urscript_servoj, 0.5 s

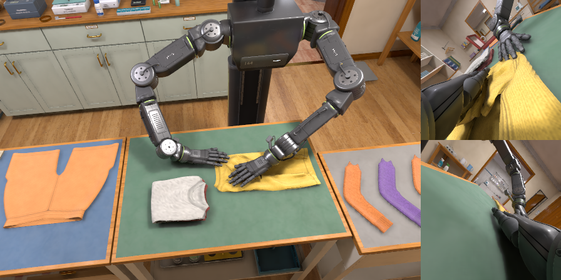R joints 52 68 -86 85 152 -54 -111, 424 -265 759, 4 40 -92, 8 91 40, 25, tips 47 87 63, 22 120 82, 3 129 85, -15 121 82, -34 104 70. L joints 83 9 -120 77 113 -5 -25, 523 -124 782, 9 -26 -96, -30 91 -28, 23, tips 47 -87 62, 22 -120 81, 4 -126 89, -15 -122 82, -33 -103 71. Torso joints 671. Base. Camera 1080 -286 1695, -64 3 -77, 9 99 -4
servoj([0.9039, 1.1817, -1.5023, 1.4867, 2.6534, -0.9460, -1.9344]) # right
rq_move(176) # right
set_thumb([0.047, 0.087, 0.063]) # right
set_index([0.022, 0.120, 0.082]) # right
set_middle([0.003, 0.129, 0.085]) # right
set_ring([-0.015, 0.121, 0.082]) # right
set_little([-0.034, 0.104, 0.070]) # right
servoj([1.4500, 0.1638, -2.0962, 1.3380, 1.9797, -0.0937, -0.4393]) # left
rq_move(182) # left
set_thumb([0.047, -0.087, 0.062]) # left
set_index([0.022, -0.120, 0.081]) # left
set_middle([0.004, -0.126, 0.089]) # left
set_ring([-0.015, -0.122, 0.082]) # left
set_little([-0.033, -0.103, 0.071]) # left
set_torso([0.671])
set_base([0.000, 0.000, 0.0000])

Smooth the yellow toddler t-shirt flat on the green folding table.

servoj([0.9136, 1.1773, -1.5142, 1.4867, 2.6270, -0.9350, -1.9113]) # right
rq_move(222) # right
set_index([0.023, 0.120, 0.082]) # right
set_middle([0.004, 0.118, 0.096]) # right
set_ring([-0.015, 0.117, 0.088]) # right
set_little([-0.034, 0.105, 0.070]) # right
servoj([1.4151, 0.1645, -2.0735, 1.3151, 1.9691, -0.1041, -0.4613]) # left
rq_move(179) # left
set_middle([0.004, -0.130, 0.083]) # left
set_little([-0.033, -0.103, 0.072]) # left
set_base([0.000, 0.000, -0.0002])
